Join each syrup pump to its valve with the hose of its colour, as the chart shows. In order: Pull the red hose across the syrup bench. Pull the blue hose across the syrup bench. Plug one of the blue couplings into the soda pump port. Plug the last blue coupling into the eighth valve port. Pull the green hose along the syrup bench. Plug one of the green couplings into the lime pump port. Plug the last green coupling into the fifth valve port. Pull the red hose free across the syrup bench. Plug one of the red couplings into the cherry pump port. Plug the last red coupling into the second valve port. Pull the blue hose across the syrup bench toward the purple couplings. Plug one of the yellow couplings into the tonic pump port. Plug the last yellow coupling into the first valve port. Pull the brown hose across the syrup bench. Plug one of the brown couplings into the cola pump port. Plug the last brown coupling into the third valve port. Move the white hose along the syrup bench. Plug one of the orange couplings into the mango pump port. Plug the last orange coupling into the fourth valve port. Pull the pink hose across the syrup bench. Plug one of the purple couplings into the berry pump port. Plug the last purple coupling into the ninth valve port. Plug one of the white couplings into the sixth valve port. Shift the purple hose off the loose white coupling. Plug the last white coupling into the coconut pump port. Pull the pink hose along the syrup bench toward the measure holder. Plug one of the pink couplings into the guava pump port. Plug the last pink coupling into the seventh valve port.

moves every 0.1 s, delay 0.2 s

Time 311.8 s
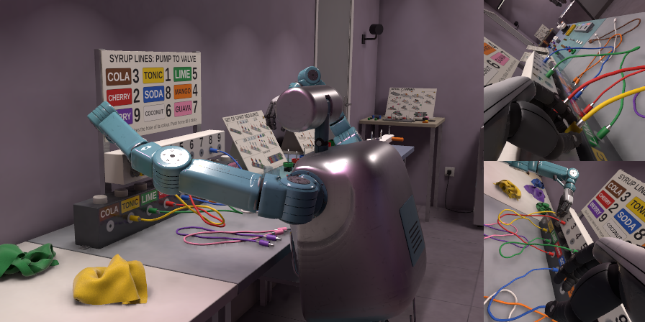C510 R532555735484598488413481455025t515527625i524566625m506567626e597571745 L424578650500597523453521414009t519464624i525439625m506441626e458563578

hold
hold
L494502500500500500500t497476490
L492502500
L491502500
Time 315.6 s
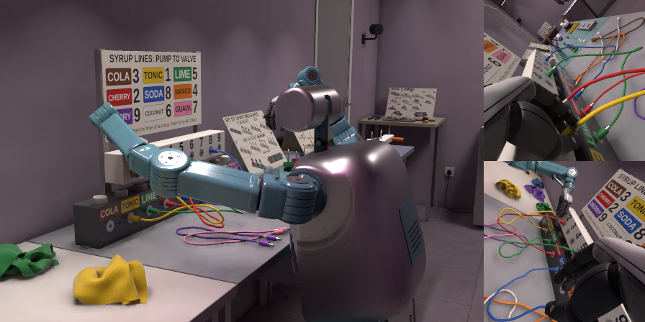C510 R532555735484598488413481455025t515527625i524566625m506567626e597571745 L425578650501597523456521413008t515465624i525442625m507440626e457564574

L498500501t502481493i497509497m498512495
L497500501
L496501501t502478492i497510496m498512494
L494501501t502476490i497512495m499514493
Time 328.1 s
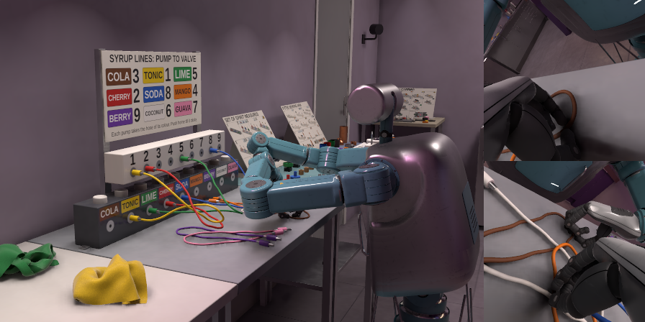C510 R524622731492600496534499406003t516538624i523555625m507556625e583591761 L541628696498600509409501459000t517465606i518442608m506457575e511590616

Rt498497501 Lt500498500i500505500
Lt500497500
Lt500497500i500505499
Lt500495500i501505499
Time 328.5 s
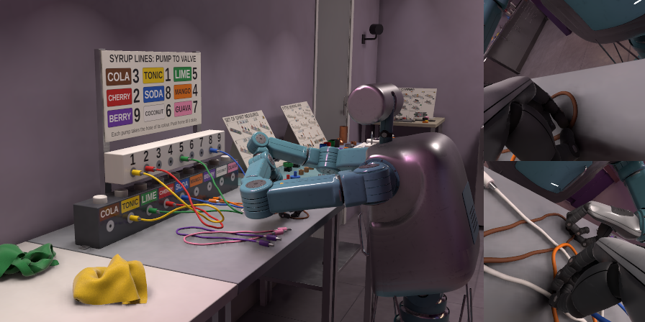C510 R524622731492600496534499406003t515538624i523555625m507556625e583591761 L541628696498600509409501459000t517463607i519447608m506457574e511590616

Rt498496501
Lt501497498i501503498m500500499
Lt501493496i501507496m500500497
Lt502490494i502510494
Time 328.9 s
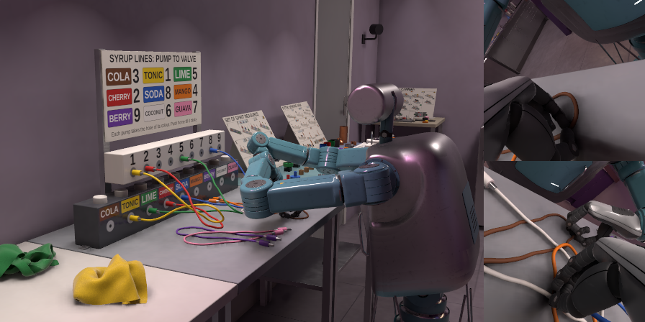C510 R524622731492600496534499406003t515538624i523555625m507556625e583591761 L541628696498600509409501459000t517463607i519447609m506457574e511590616

Li502510494m500500497
Lm500500497
Lm500500497
Lm500500497
Lm500500497
L499496500m500500497
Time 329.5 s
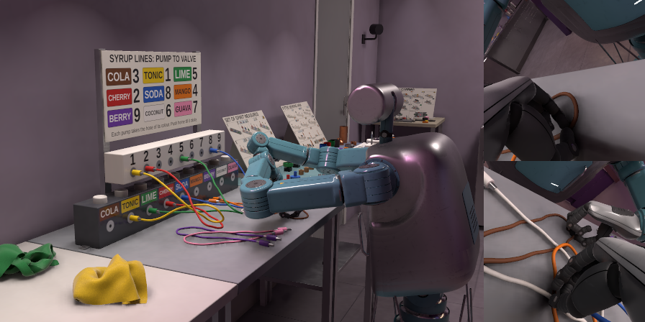C510 R524622731492600496534499406003t515537625i523555625m507556625e583591761 L541628696498600509409501459000t517462607i519447609m506457569e511590616

L499485499m500500497e498489499
Rt499497500 L498471495502500500500m500500497e497483494
L496461489504500500500m500499498
L494456486505500501500m500499498
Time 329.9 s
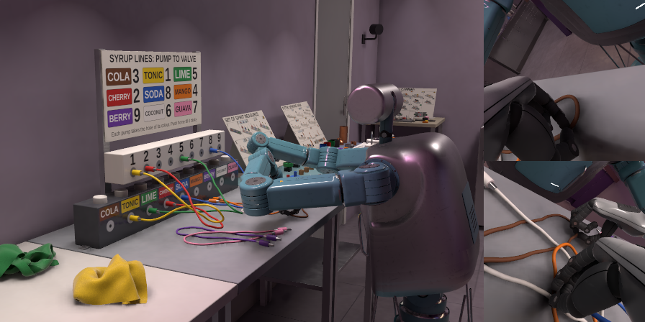C510 R524622731492600496534499406003t515538624i523555625m507556625e583591761 L540622696497600510409502459000t517462607i519447609m507457565e511586615

Rt499497501 L494454486506500501500m500499499
L495453489507500501500m500499499
L496453491508500501500e499479487
L496453492508500501500
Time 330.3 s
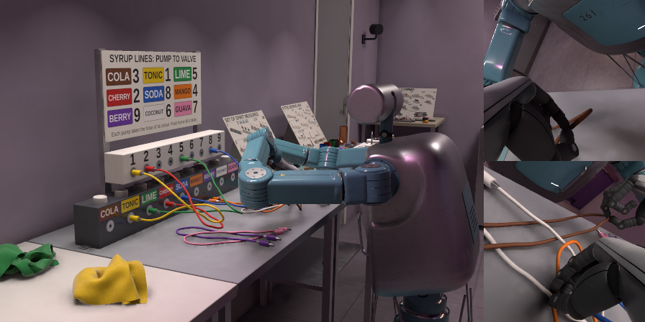C510 R524622731492600496534499406003t515538624i523555625m507556625e583591761 L538602690496598519409504459000t517462607i519447609m507455563e510579609

L497452493508499501500
L497452494508499501500
L497452495508500501500
L496452495508500502500e503477496
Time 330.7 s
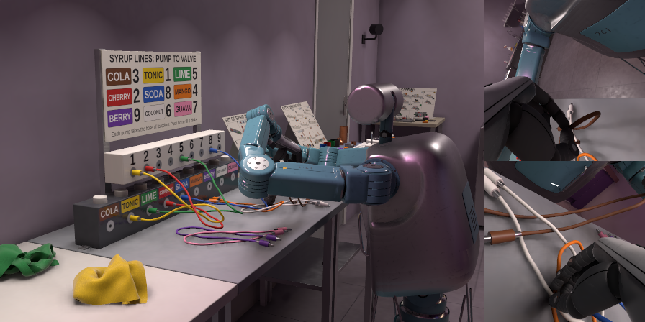C510 R524622731492600496534499406003t515538624i523555625m507556625e583591761 L537581688494595530409507459000t517462607i519447609m507455563e510571605

L497451495508499502500
L498450496508499502500
L499451497508499501500
L499451498508499501500e506478502
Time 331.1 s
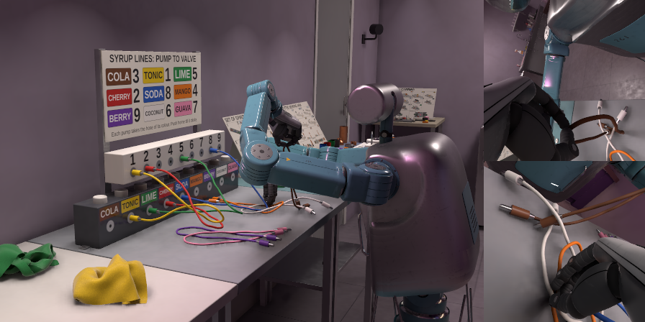C510 R524622731492600496534499406003t515538624i523556625m507556625e583591761 L535560686491591541409509459000t517462607i519448609m507455563e511561604

L499450498509499502500e507476502
L499449498509499502500e509475503
Ri501500501 L499450498509499502500e510474505
L500452498509499502500e511474504
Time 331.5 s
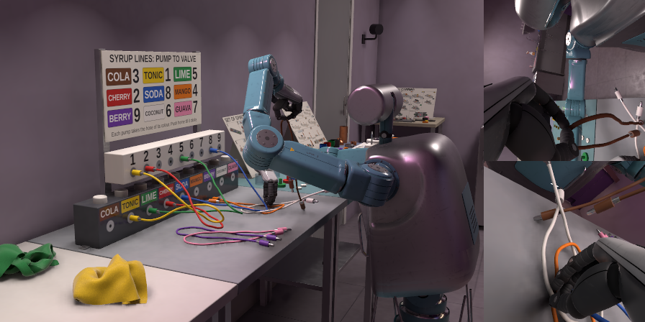C510 R523622731492600496534499406003t515538624i523556625m507556625e582591761 L535539685489585552409513460000t517462607i519448609m507455563e514551606

Rt500497501 L499456498508498502500
Rt500498501 L498468499506499501500
L500485500
Rt500498501i499501499 L500497501
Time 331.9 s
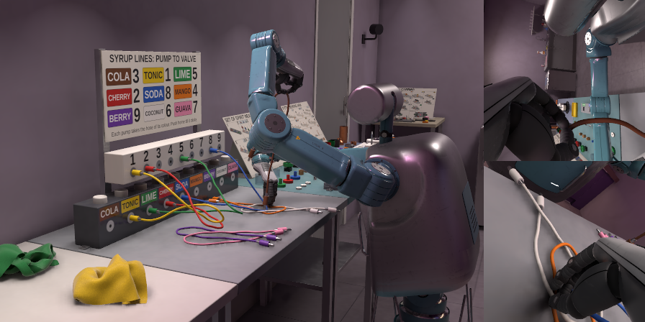C510 R523622731492600496534499406004t515537625i524555626m507556625e583591761 L535520685486578561410515460000t517462607i519448609m507455563e519542608

hold
hold
Rt500498500
hold
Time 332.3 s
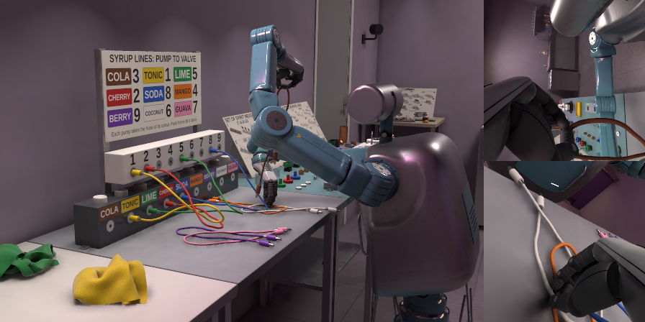C510 R523622731492600496534499406004t515537625i523556625m507556625e583591761 L535519685486578561410515460000t517462607i519448609m507455563e519541608

Rt501498500
hold
hold
Rt501499500
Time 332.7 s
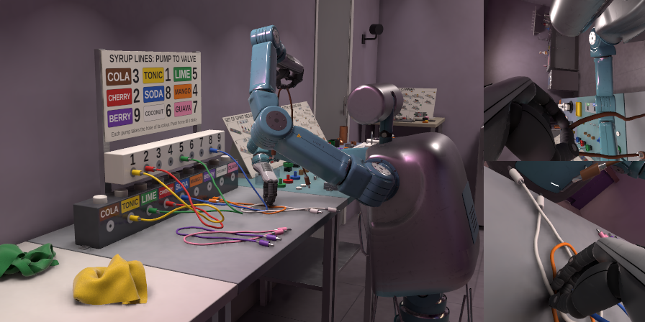C510 R523622731492600496534499406004t515537624i523556625m507556625e583591761 L535519685486578561410515460000t517462607i519448609m507455563e519541608

hold
hold
Rt501502500m499499500
Rt501508498i500498499m499497498
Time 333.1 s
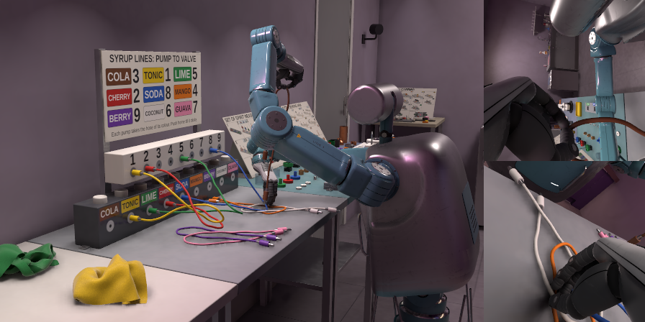C510 R523622731492600496534499406004t515537624i523556625m507556625e583591761 L535519685486578561410515460000t517462607i519448609m507455563e519541608

Rt502513496i499495498m499494497
Rt502513495
Rt501509497m500497499
Rt501505498m500499500
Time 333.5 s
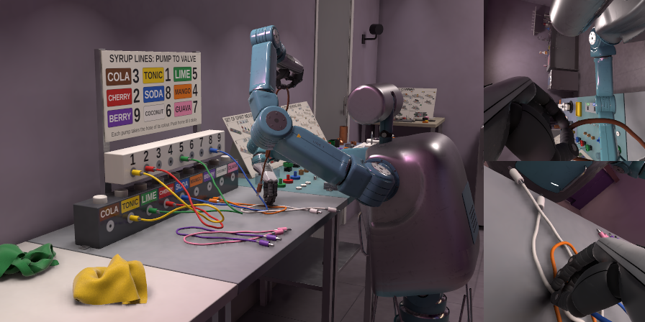C510 R523622731492600496534499406000t516544622i523555624m506552623e583591761 L535519685486578561410515460000t517462607i519448609m507455563e519541608

Ri500497499
Rt500502499
hold
Rt500501500i499498500
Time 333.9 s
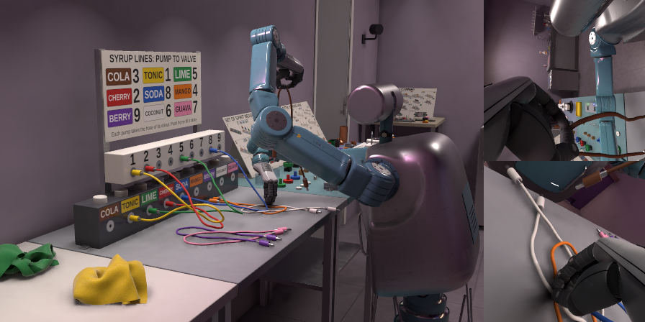C510 R523622731492600496534499406000t516545622i524555624m506552623e583591761 L535519685486578561410515460000t517462607i519448609m507455563e519541608

Rm501500500
hold
Rt500501500
Rt499499501i500499500m500501501
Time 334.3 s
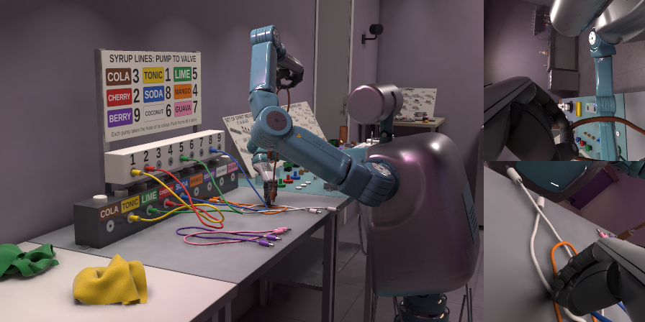C510 R523622731492600496534499406000t516544623i523555625m507552624e583591761 L535519685486578561410515460000t517462607i519448609m507455563e519541608

Rt499498501
hold
hold
Rt499497501
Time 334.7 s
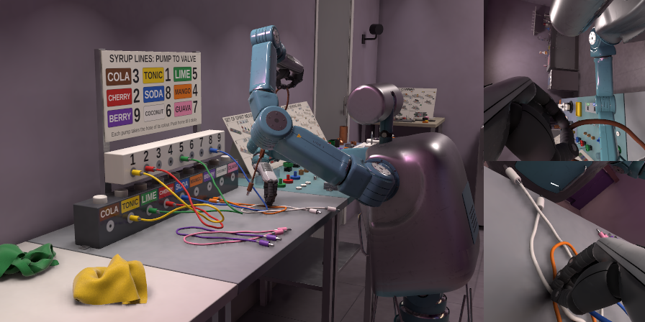C510 R523622731492600496534499406000t516544623i523555625m507553624e583591761 L535519685486578561410515460000t517462607i519448609m507455563e519541608

Ri501500500
hold
hold
Rt499497501
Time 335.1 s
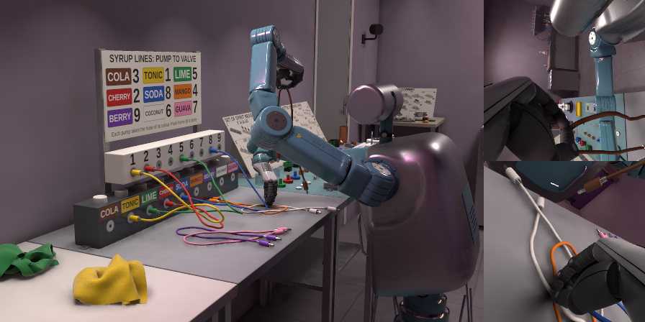C510 R523622731492600496534499406000t516544623i524555625m507553624e583591761 L535519685486578561410515460000t517462607i519448609m507455563e519541608

hold
hold
hold
hold
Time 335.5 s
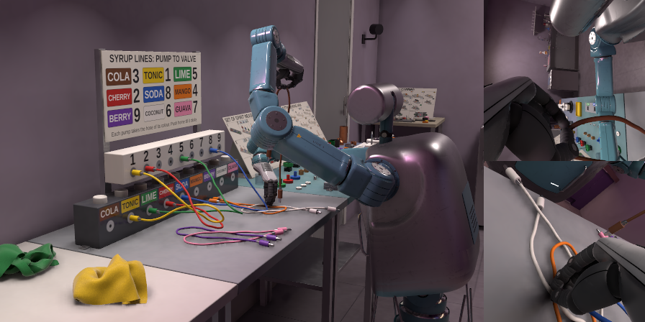C510 R523622731492600496534499406000t516543623i524555625m507553624e583591761 L535519685486578561410515460000t517462607i519448609m507455563e519541608

hold
hold
hold
hold
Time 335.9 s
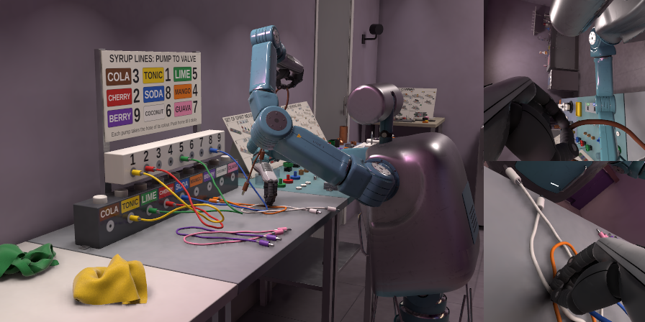C510 R523622731492600496534499406000t516543623i524555625m507553624e583591761 L535519685486578561410515460000t517462607i519448609m507455563e519541608

hold
hold
hold
hold
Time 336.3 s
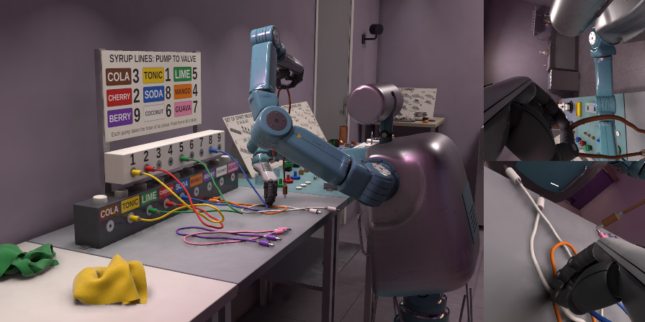C510 R523622731492600496534499406000t516543623i524555625m507553624e583591761 L535519685486578561410515460000t517462607i519448609m507455563e519541608

hold
hold
hold
hold
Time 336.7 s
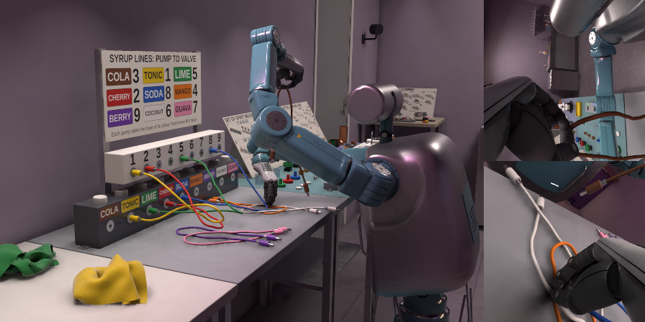C510 R523622731492600496534499406000t516543623i524555625m507553624e583591761 L535519685486578561410515460000t517462607i519448609m507455563e519541608

hold
hold
hold
hold
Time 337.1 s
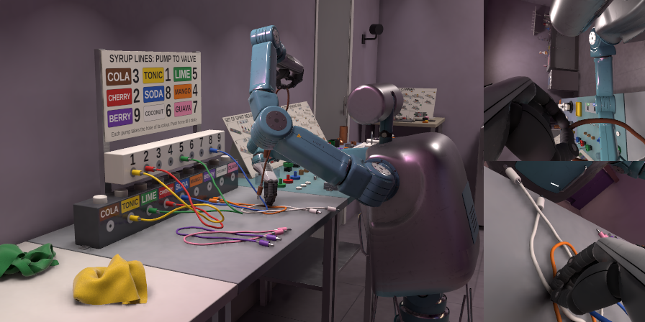C510 R523622731492600496534499406000t516543623i524555625m507553624e583591761 L535519685486578561410515460000t517462607i519448609m507455563e519541608

hold
hold
R501498502500502500500
R507486506499509499500t499495501i500501500m500502501
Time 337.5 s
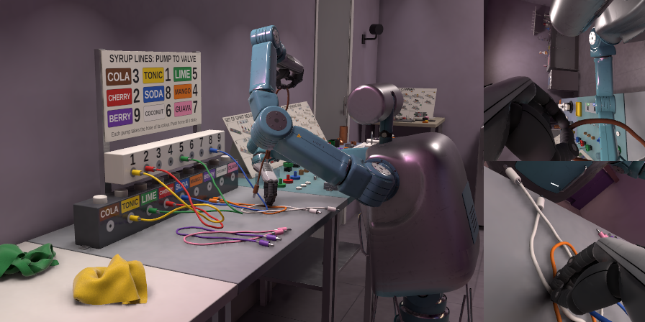C510 R523622731492600496534499406000t516543623i524555625m507553624e583591761 L535519685486578561410515460000t517462607i519448609m507455563e519541608

R515473512498516498500t499491501i500506500m500507501
R524464517497522498500t499488500i500510500m500512500
R531463522497525497500t500488500i500510500m500511500
R534464524496525497500t500492500
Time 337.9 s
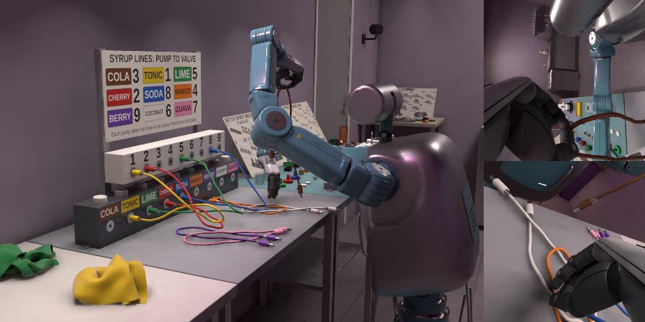C510 R529612736493600496513496401010t515535624i524560625m507560625e590590769 L535519685486578561410515460000t517462607i519448609m507455563e519541608

R535465525496525498500e546491529
R536465525496525498500e548488525
R537465525496525498500
R537466525496524499500
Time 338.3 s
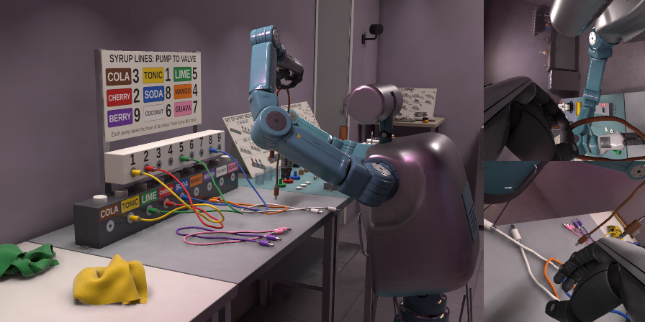C510 R544597746494600493475492404024t515527624i524567625m507566625e610586782 L534519685486578561410515460000t517462607i519448609m507455563e519541608

R536467525496524499500
R536466526496524499500
R536465525496523500500
R536465525496522500500
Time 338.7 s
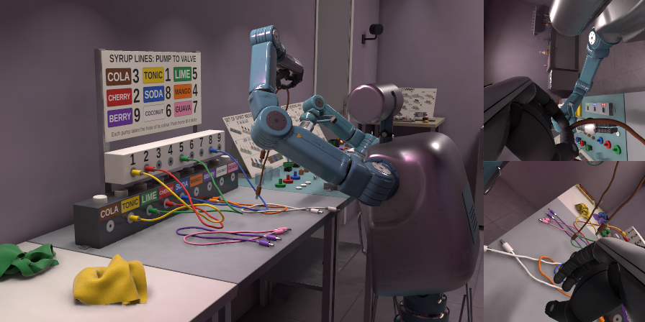C510 R560582757492599490442487419024t515527624i524567625m507566625e630581787 L534519685486578561410515460000t517462607i519448609m507455563e519541608

R536465525497521500500
R536464524497519500500
R534465524498517501500
R531468522498513501500
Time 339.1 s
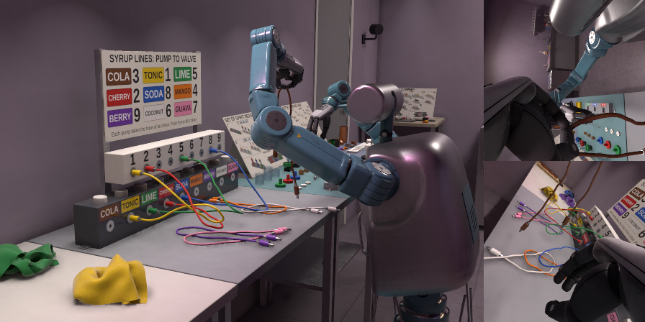C510 R575567768488598488420483442024t515527624i524567625m507566625e646575787 L535519685486578561410515460000t517462607i519448609m507455563e519541608

R526473519499510500500
R515484511
R505494503500502500500
hold
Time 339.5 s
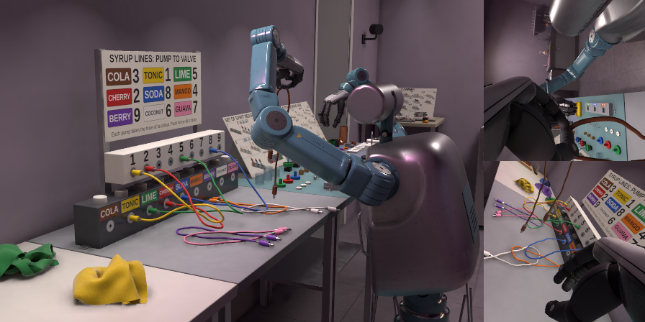C510 R586556775485598488413481455024t515527624i524567625m507566625e651572787 L535519685486578561410515460000t517462607i519448609m507455563e519541608

hold
hold
hold
hold
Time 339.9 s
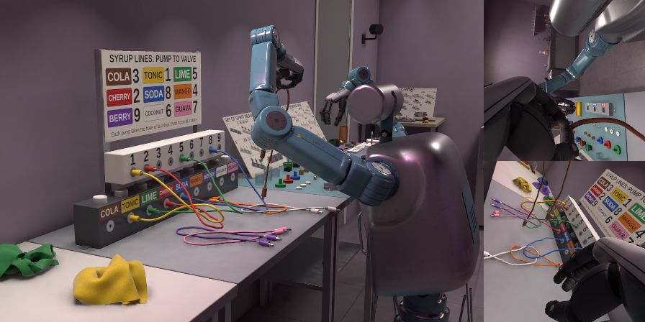C510 R586555775485598488413481455024t515527624i524567625m507566625e651572787 L535519685486578561410515460000t517462607i519448609m507455563e519541608

hold
hold
hold
hold
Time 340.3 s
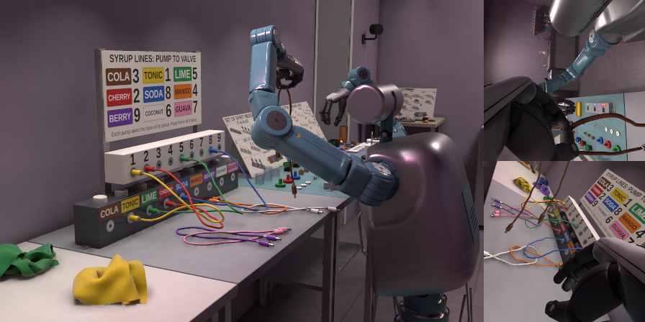C510 R586555775485598488413481455024t515527624i524567625m507566625e651572787 L535519685486578561410515460000t517462607i519448609m507455563e519541608

hold
hold
hold
hold
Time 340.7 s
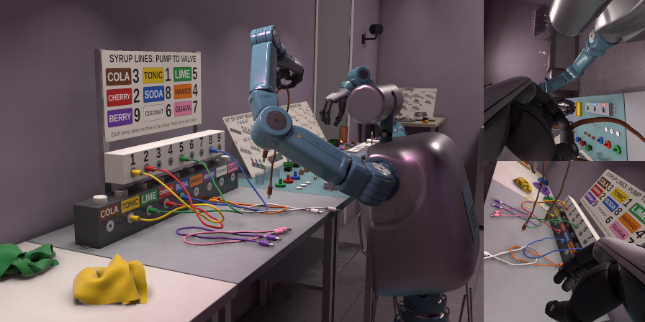C510 R586555775485598488413481455024t515527624i524567625m507566625e651572787 L535519685486578561410515460000t517462607i519448609m507455563e519541608

hold
hold
hold
hold
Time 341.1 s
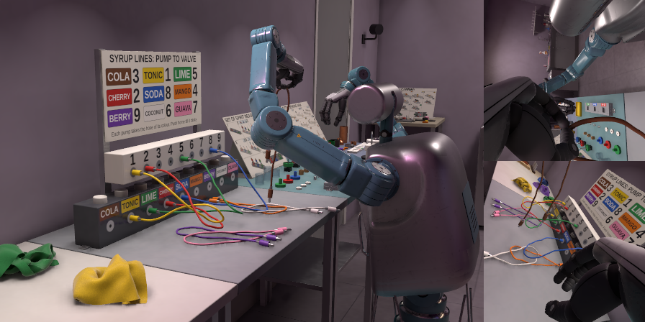C510 R586555775485598488413481455024t515527624i524567625m507566625e651572787 L535519685486578561410515460000t517462607i519448609m507455563e519541608

hold
hold
hold
hold
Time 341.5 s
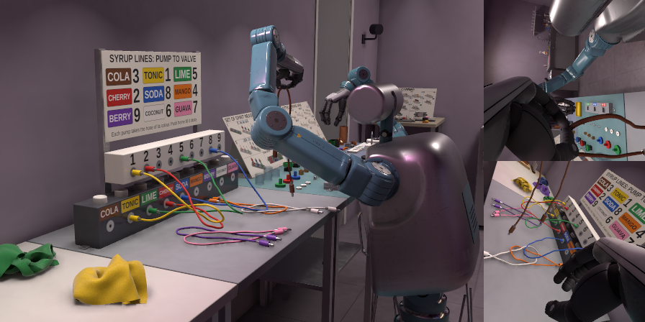C510 R586555775485598488413481455024t515527624i524567625m507566625e651572787 L535519685486578561410515460000t517462607i519448609m507455563e519541608

hold
hold
hold
hold
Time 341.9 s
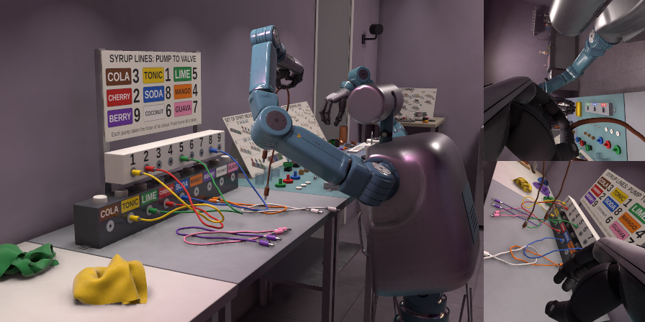C510 R586555775485598488413481455024t515527624i524567625m507566625e651572787 L535519685486578561410515460000t517462607i519448609m507455563e519541608

hold
hold
hold
hold
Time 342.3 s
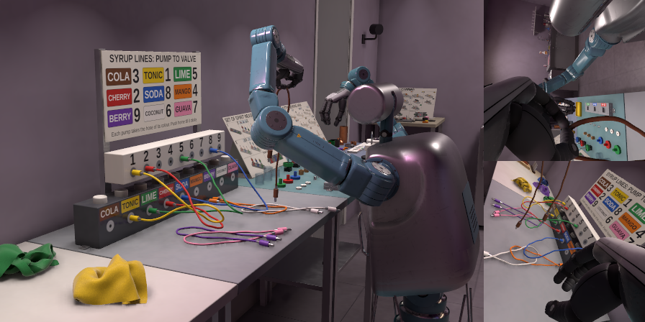C510 R586555775485598488413481455024t515527624i524567625m507566625e651572787 L535519685486578561410515460000t517462607i519448609m507455563e519541608

hold
hold
hold
hold
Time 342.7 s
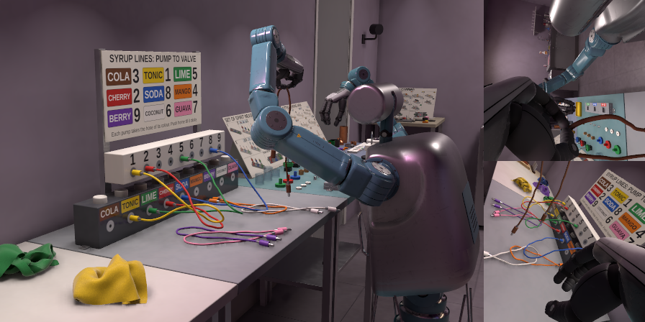C510 R586555775485598488413481455024t515527624i524567625m507566625e651572787 L535519685486578561410515460000t517462607i519448609m507455563e519541608

hold
hold
hold
hold
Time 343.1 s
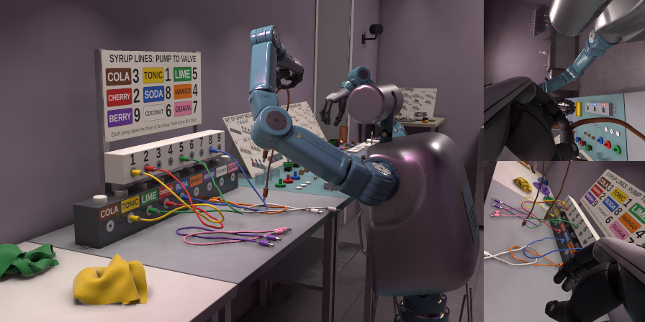C510 R586555775485598488413481455024t515527624i524567625m507566625e651572787 L535519685486578561410515460000t517462607i519448609m507455563e519541608

hold
hold
hold
hold
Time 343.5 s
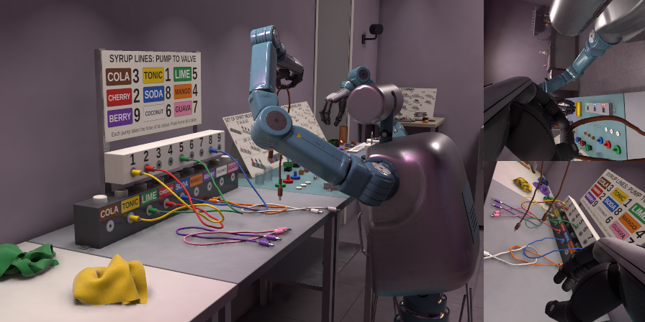C510 R586555775485598488413481455024t515527624i524567625m507566625e651572787 L535519685486578561410515460000t517462607i519448609m507455563e519541608

hold
hold
hold
hold
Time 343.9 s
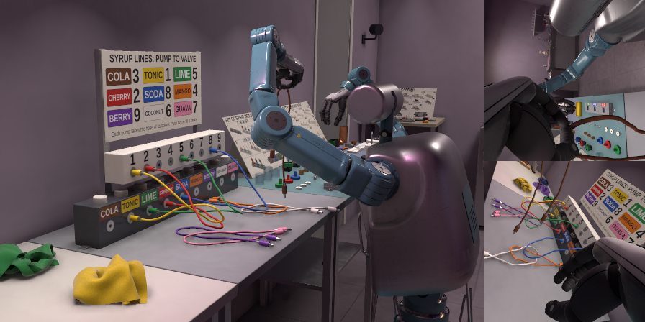C510 R586555775485598488413481455024t515527624i524567625m507566625e651572787 L535519685486578561410515460000t517462607i519448609m507455563e519541608

hold
hold
hold
hold
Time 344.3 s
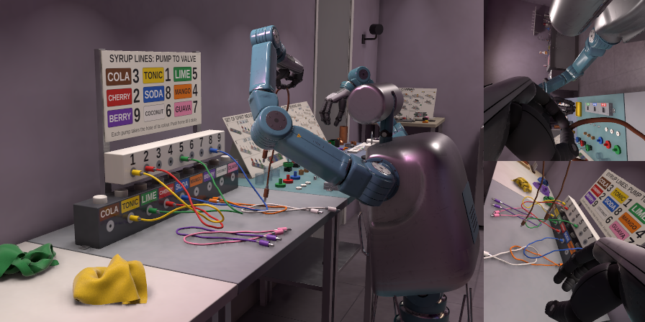C510 R586555775485598488413481455024t515527624i524567625m507566625e651572787 L535519685486578561410515460000t517462607i519448609m507455563e519541608

hold
hold
hold
hold
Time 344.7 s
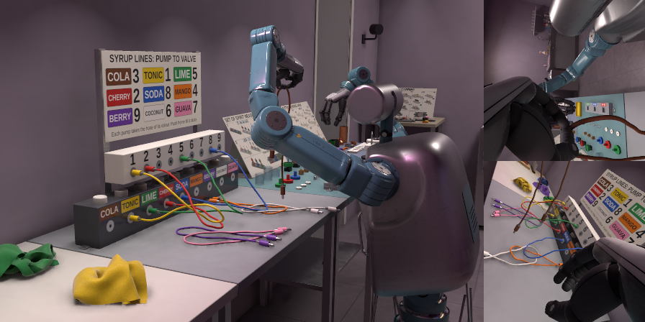C510 R586555775485598488413481455024t515527624i524567625m507566625e651572787 L535519685486578561410515460000t517462607i519448609m507455563e519541608

hold
hold
hold
hold
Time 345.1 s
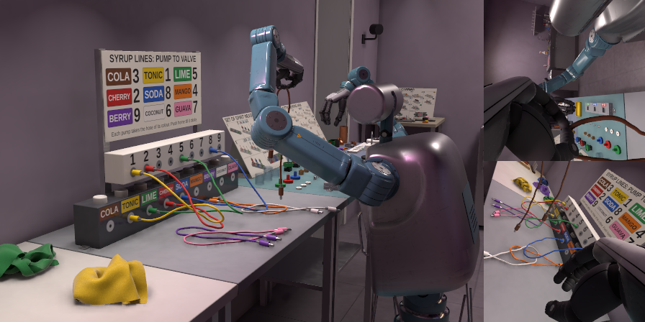C510 R586555775485598488413481455024t515527624i524567625m507566625e651572787 L535519685486578561410515460000t517462607i519448609m507455563e519541608

hold
hold
hold
hold
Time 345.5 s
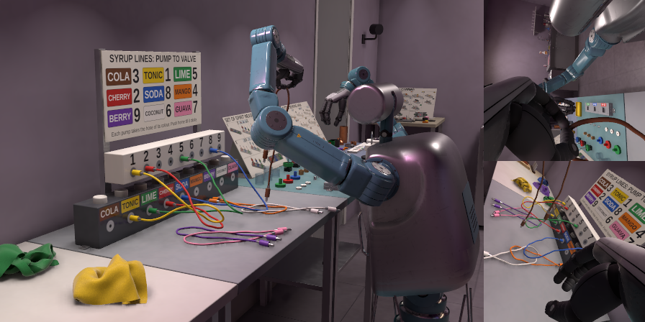C510 R586555775485598488413481455024t515527624i524567625m507566625e651572787 L535519685486578561410515460000t517462607i519448609m507455563e519541608

hold
hold
hold
hold
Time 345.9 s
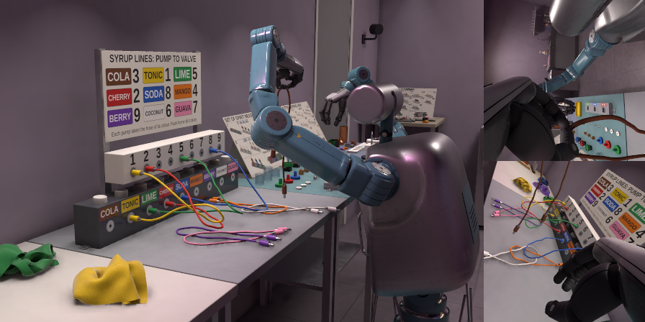C510 R586555775485598488413481455024t515527624i524567625m507566625e651572787 L535519685486578561410515460000t517462607i519448609m507455563e519541608

hold
hold
hold
hold
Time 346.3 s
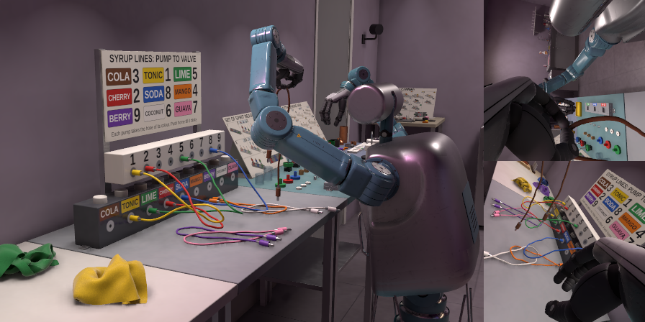C510 R586555775485598488413481455024t515527624i524567625m507566625e651572787 L535519685486578561410515460000t517462607i519448609m507455563e519541608

hold
hold
hold
hold
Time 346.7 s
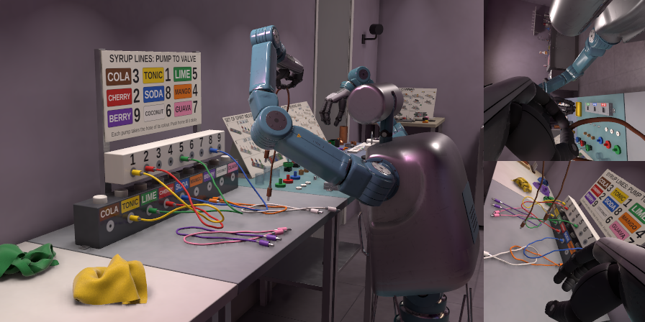C510 R586555775485598488413481455024t515527624i524567625m507566625e651572787 L535519685486578561410515460000t517462607i519448609m507455563e519541608

hold
hold
hold
hold
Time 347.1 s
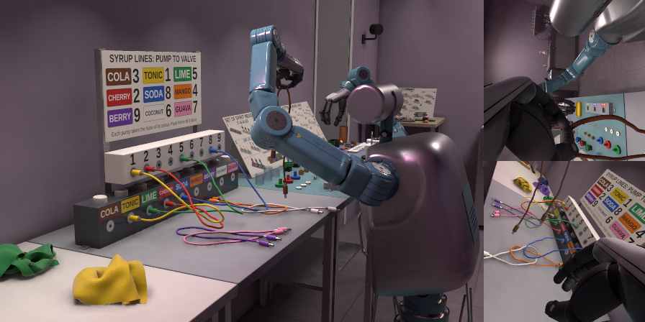C510 R586555775485598488413481455024t515527624i524567625m507566625e651572787 L535519685486578561410515460000t517462607i519448609m507455563e519541608

hold
hold
hold
hold
